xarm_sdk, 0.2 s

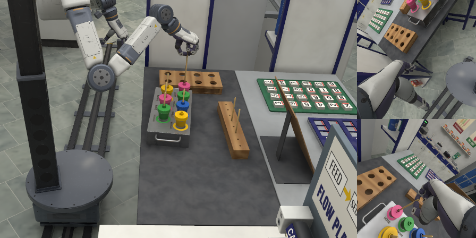R 497 -296 251, 9 1 -100, 99 -9 9, 0, tips 17 38 106, 19 53 108, 6 46 62, -10 43 56, -22 42 51. L 266 83 130, -23 18 -96, -78 55 29, 96, tips 15 12 123, 21 -106 124, 4 -106 125, -13 -107 122, -28 -104 102. Base. Camera -28 -1654 953, 29 77 -57, 95 -30 7
right.set_servo_cartesian([496.5, -296.4, 251.2, 174.8, -0.9, 85.2])
right.set_gripper_position(0)
right.move_thumb(17.2, 37.6, 106.3)
right.move_index(18.9, 52.7, 108.4)
right.move_middle(6.4, 45.7, 61.9)
right.move_ring(-10.2, 42.9, 55.7)
right.move_little(-21.8, 41.7, 50.5)
left.set_servo_cartesian([266.4, 82.7, 130.1, 163.0, 0.7, -125.1])
left.set_gripper_position(850)
left.move_thumb(15.1, 12.0, 123.1)
left.move_index(21.1, -105.7, 124.2)
left.move_middle(4.0, -106.2, 125.3)
left.move_ring(-12.6, -106.9, 121.5)
left.move_little(-28.2, -104.4, 102.2)
base.move(0.0, 0.0, 0.0)

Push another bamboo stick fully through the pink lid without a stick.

right.set_servo_cartesian([496.5, -296.4, 246.2, 174.9, -0.9, 85.2])
right.move_thumb(20.2, 55.6, 94.4)
right.move_index(22.9, 34.7, 95.3)
right.move_middle(6.4, 44.7, 62.9)
right.move_ring(-10.3, 42.9, 55.3)
right.move_little(-21.3, 41.7, 50.7)
left.set_servo_cartesian([266.6, 82.5, 130.0, 163.0, 0.7, -125.1])
base.move(0.0, -0.2, 0.0)
